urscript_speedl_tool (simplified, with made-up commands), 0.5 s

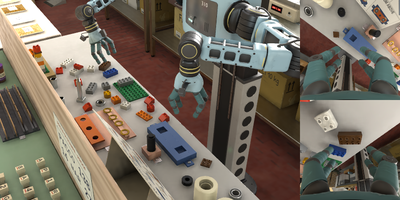R -220 833 1568, 37 91 -16, 40 0 92, 76, tips 18 -46 132, 19 46 131, -19 46 131, -19 -46 131. L 106 705 965, 0 100 0, -94 0 35, 44, tips 19 30 131, 19 -30 131, -19 -30 131, -19 30 131. Base. Camera 899, -1 57 82, 100 2 0

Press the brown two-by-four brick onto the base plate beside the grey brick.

right: speedl(in_tool([0.023, 0.001, 0.056, 0.03, -0.01, 0.01]), a=5)
right: rq_move(80)
right: set_thumb([0.000, 0.000, 0.000])
right: set_index([0.000, 0.000, 0.000])
right: set_middle([0.000, 0.000, 0.000])
right: set_ring([0.000, 0.000, 0.000])
left: speedl(in_tool([0.000, 0.000, 0.000, 0.00, 0.00, 0.00]), a=5)
left: rq_move(154)
left: set_thumb([0.000, 0.000, 0.000])
left: set_index([0.000, 0.000, 0.000])
left: set_middle([0.000, 0.000, 0.000])
left: set_ring([0.000, 0.000, 0.000])
set_base([0.000, 0.000, 0.000])
